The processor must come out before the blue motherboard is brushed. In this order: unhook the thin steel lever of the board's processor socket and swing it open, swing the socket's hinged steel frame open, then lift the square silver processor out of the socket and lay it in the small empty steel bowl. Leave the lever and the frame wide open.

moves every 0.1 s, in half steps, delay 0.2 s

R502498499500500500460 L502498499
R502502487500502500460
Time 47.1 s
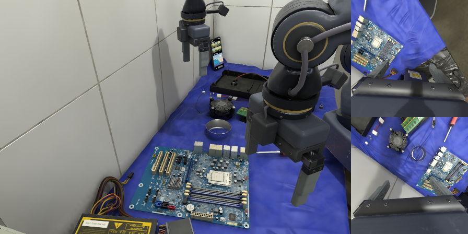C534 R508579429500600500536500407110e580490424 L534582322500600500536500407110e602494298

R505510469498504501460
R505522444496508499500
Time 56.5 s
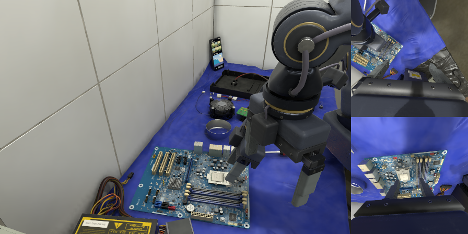C534 R522622365465593508478500402052e578498359 L534582322500600500536500407110e602494298

R462532527498500494500
R483526514
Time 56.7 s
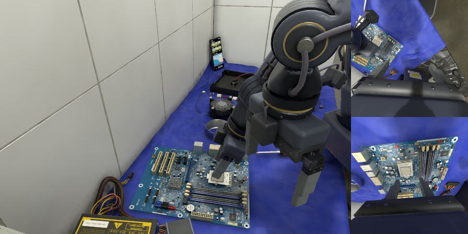C534 R515625370467594507478500402052e570500364 L534582322500600500536500407110e602494298

R496516506499500498500
R500506500
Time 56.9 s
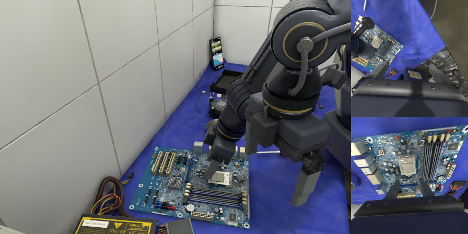C534 R513628371469595507478500402052e566502366 L534582322500600500536500407110e602494298

hold
hold
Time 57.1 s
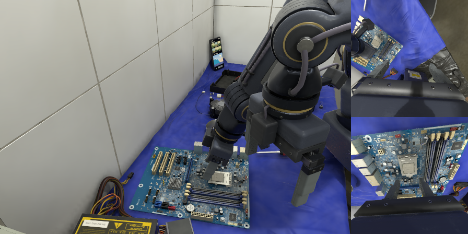C534 R513629371469595507478500402052e565503366 L534582322500600500536500407110e603494298

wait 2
R501506502
R501514502
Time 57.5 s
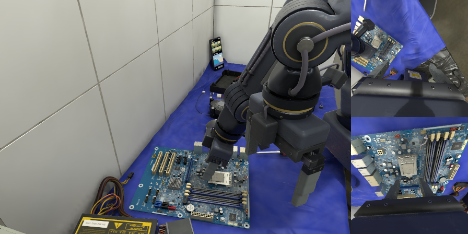C534 R513629371469595507478500402052e565503366 L534582322500600500536500407110e602494298

R500520500501498497500
R500520500
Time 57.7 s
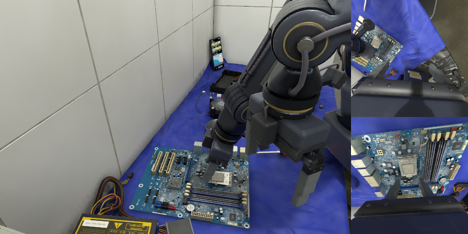C534 R513631372469595507478500402052e564504366 L534582322500600500536500407110e602494298

R500514500
R500510500
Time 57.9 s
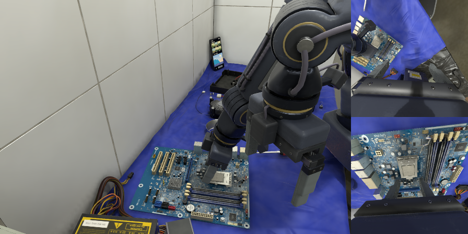C534 R512633372470595507479501402052e562506365 L534582322500600500536500407110e602494298

R502506499
hold
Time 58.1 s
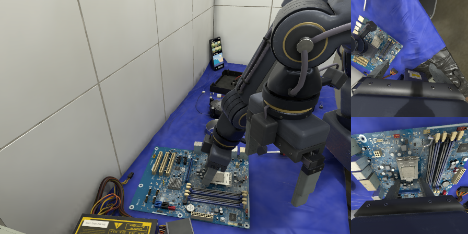C534 R512634372470595507479501402052e562507365 L534582322500600500536500407110e602494298

hold
hold
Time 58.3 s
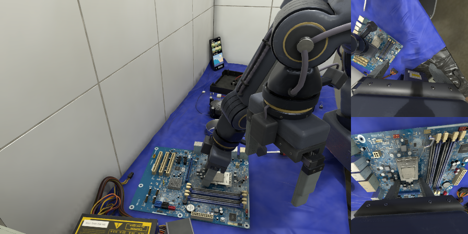C534 R512635371470595507479501402052e561507365 L534582322500600500536500407110e602494298

R502500499500500500490
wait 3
R502498499
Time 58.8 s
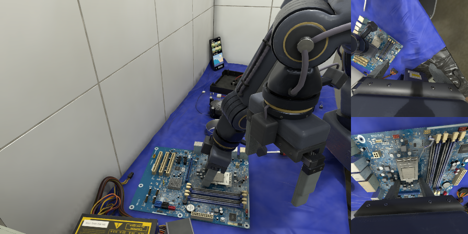C534 R512635371470595507479501402045e561507365 L534582322500600500536500407110e602494298

hold
hold
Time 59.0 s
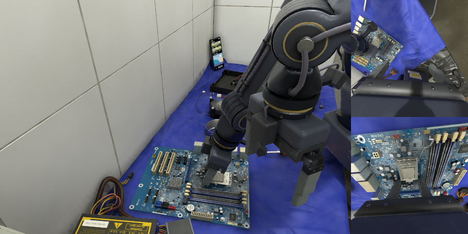C534 R512635372470595507479501402046e561507365 L534582322500600500536500407110e602494298

hold
R502494499499500503500
R502488499
R504482499
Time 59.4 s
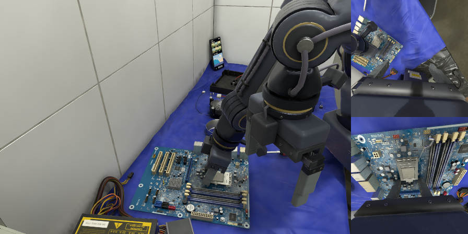C534 R512634372470595507479501402046e562507365 L534582322500600500536500407110e602494298

R506476498498500501500
R510472497
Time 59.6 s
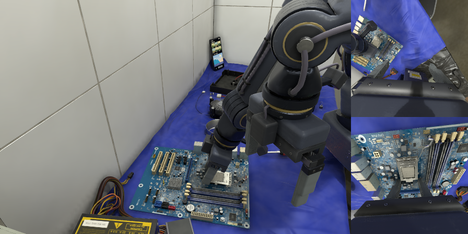C534 R512633371469595507479500402046e563506365 L534582322500600500536500407110e602494298

R516468497
R522468495
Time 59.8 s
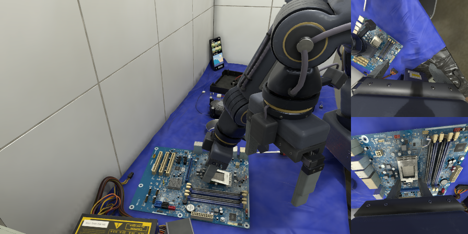C534 R513630371469595506479499402046e565503366 L534582322500600500536500407110e602494298

R525470494
R530474495
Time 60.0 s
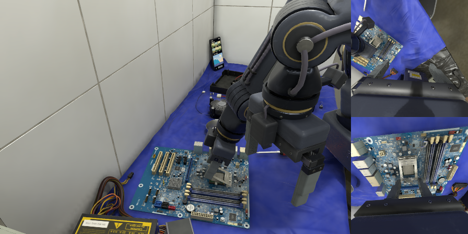C534 R516626371469595506479499402046e568501366 L534582322500600500536500407110e602494298

R534478493
R535482493
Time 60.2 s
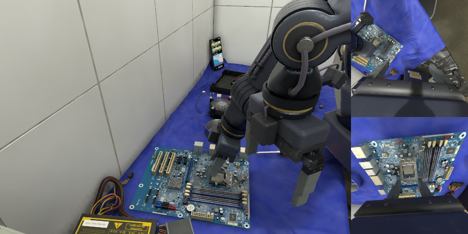C534 R518623370469595506479499402046e571498366 L534582322500600500536500407110e602494298

R537488492
R537494492
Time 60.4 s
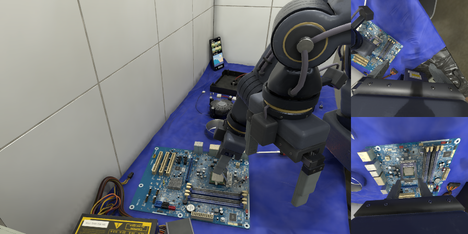C534 R521622369469595506479499402046e575496365 L534582322500600500536500407110e602494298

R535500493
R532504494
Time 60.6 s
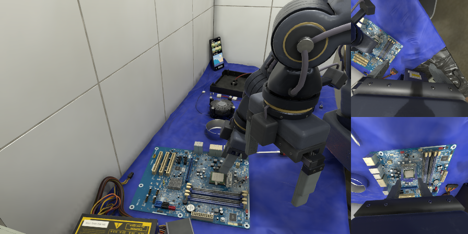C534 R525621369469595506479500402046e577495364 L534582322500600500536500407110e602494298

R526506496
R520506496
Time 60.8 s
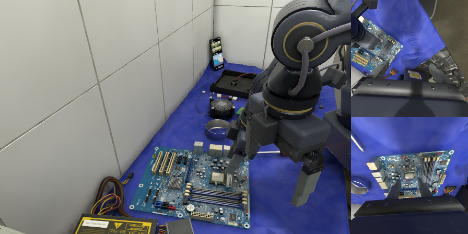C534 R528622368469595506479499402046e579495363 L534582322500600500536500407110e602494298

R514504498
hold
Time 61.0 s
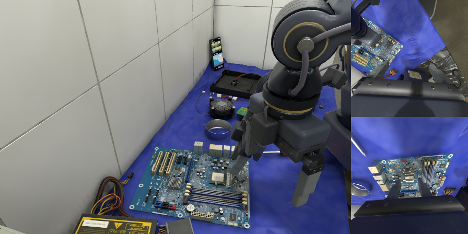C534 R530622368469595506479499402046e580495362 L534582322500600500536500407110e602494298

hold
hold
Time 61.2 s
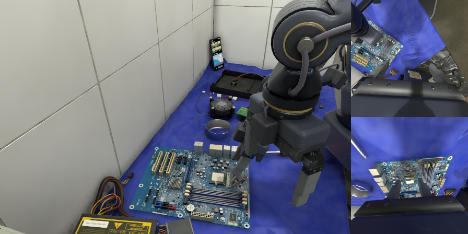C534 R531623367469595506479499402046e580495362 L534582322500600500536500407110e602494298

R502500499500500500514
R502500499500500500508
hold
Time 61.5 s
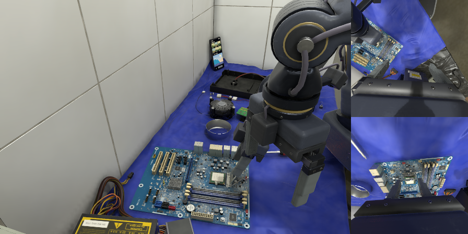C534 R531623367469595506479499402046e580495362 L534582322500600500536500407110e602494298

hold
R494496502500502500500
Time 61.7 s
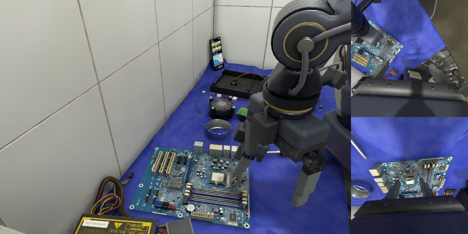C534 R531623367469595506479499402054e580495362 L534582322500600500536500407110e602494298

R483494506500504500500
R473494509498518501500
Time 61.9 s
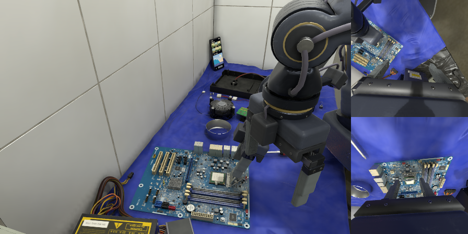C534 R530623367469595506478500402054e580495362 L534582322500600500536500407110e602494298

R471494509497542499500
R475494508497558499486
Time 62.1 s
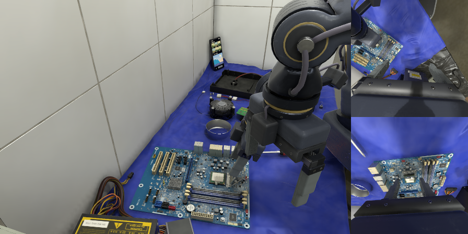C534 R527622369470595508469499405054e579496362 L534582322500600500536500407110e602494298

R479496507497564499500
R483500507497564499500
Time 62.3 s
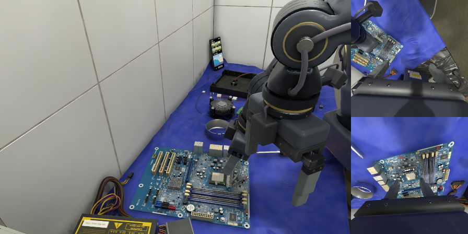C534 R524621369474595514449498414040e580498357 L534582322500600500536500407110e602494298

R485502507497564497500
R487504504497562499500
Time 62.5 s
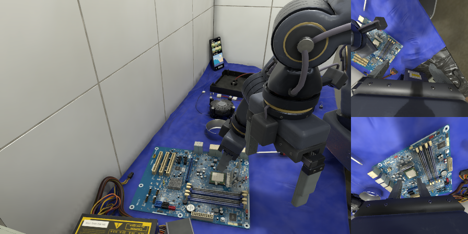C534 R523622370477596518434498425040e580501352 L534582322500600500536500407110e602494298

R489506504497564499500
R492508502497566499500
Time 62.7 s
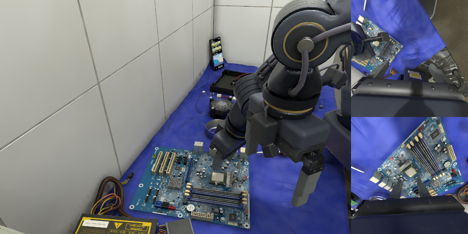C534 R521622371482596521419498442040e580505348 L534582322500600500536500407110e602494298

R497512503497564497500
R499514503497564499500
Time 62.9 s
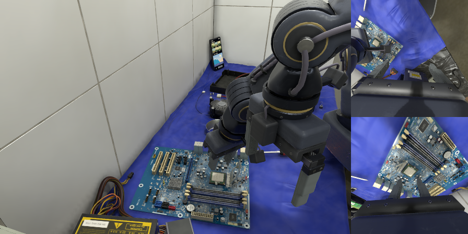C534 R520623371490596524405498468040e579509344 L534582322500600500536500407110e602494298

R501518502496564499500
R502518499496558499500
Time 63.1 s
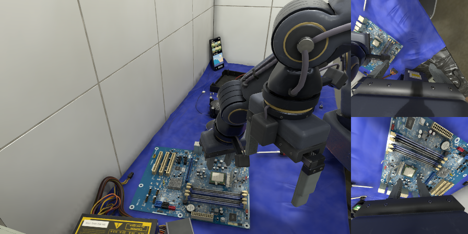C534 R520625371496597525400499492040e577514341 L534582322500600500536500407110e602494298

R504514499497546499500
R502510499499530498500e481510506
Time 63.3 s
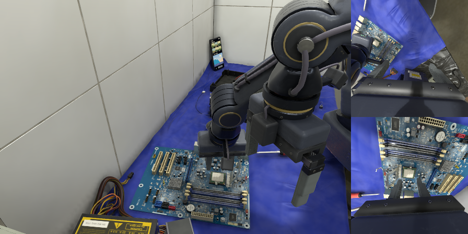C534 R520627371501597524400499508040e575517340 L534582322500600500536500407110e602494298

R503508501500514500500e482498514
R503504501
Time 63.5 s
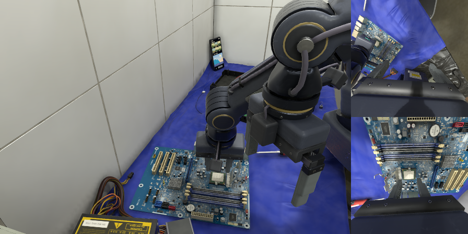C534 R520628371504597524402500520040e573519340 L534582322500600500536500407110e602494298

hold
hold
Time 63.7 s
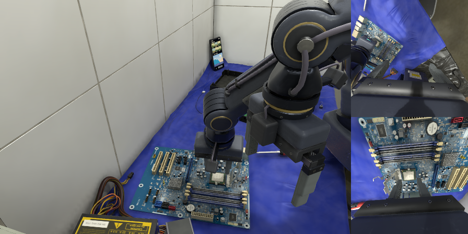C534 R520629371505597523402499521040e572518341 L534582322500600500536500407110e602494298

hold
hold
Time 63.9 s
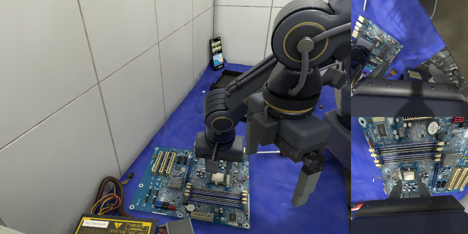C534 R520629371504597523402499521040e572518341 L534582322500600500536500407110e602494298

hold
R501506502
R501514502499500498500
R503520501
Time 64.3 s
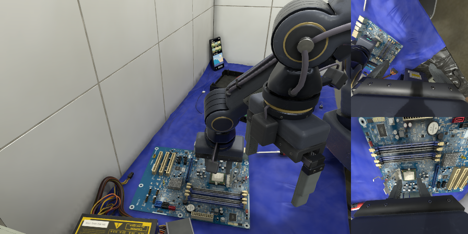C534 R520629371504597523402499521040e572518341 L534582322500600500536500407110e602494298

R503522501e483510507
R503516501e485504511
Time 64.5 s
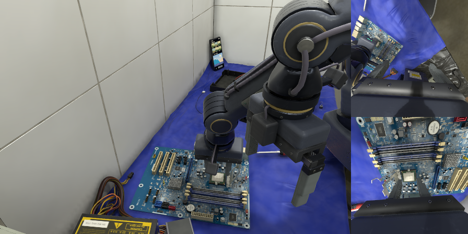C534 R520632371505597523402500521040e571520341 L534582322500600500536500407110e602494298

R500510500e489500510
R502506499e492500507
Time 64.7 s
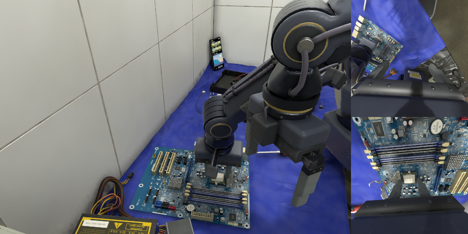C534 R520633371505597523402500521040e569520342 L534582322500600500536500407110e602494298

hold
R502500499
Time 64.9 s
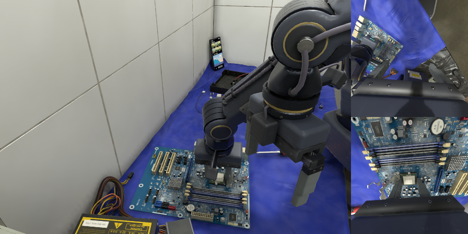C534 R520634371505597523402500521040e568520343 L534582322500600500536500407110e603494298

hold
R502500499500502500486
hold
